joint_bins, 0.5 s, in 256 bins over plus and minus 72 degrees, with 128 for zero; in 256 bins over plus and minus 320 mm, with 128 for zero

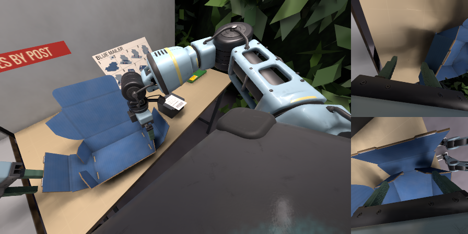R joints 125 34 -112 106 -83 73 -15, 470 -150 96, 0 0 -100, -99 11 0, 109. L joints 110 52 -98 95 -70 67 -149, 509 226 80, -5 -42 -91, -9 -90 42, 60. Torso joints 447. Base. Head -40 48. Camera 150 -51 509, 51 -43 -74, -64 -77 0

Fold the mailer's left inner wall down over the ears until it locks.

129 128 128 128 128 128 129 255 127 126 129 129 131 124 129 140 128 128 128 128 128 128
